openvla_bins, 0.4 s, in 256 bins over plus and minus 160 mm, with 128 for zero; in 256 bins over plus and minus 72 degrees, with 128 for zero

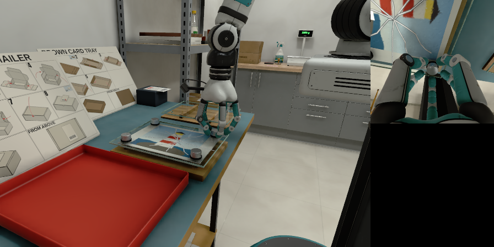R 91 17 692, -2 94 34, 91 -12 39, 39, tips 0 -27 147, 26 -8 147, 16 22 147, -16 22 147, -26 -8 147. Base. Camera 315, 3 -94 -34

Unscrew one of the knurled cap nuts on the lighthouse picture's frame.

128 129 128 128 127 127 39 128 134 128 123 130 128 125 124 128 131 124 128 134 129 128 128 128 128
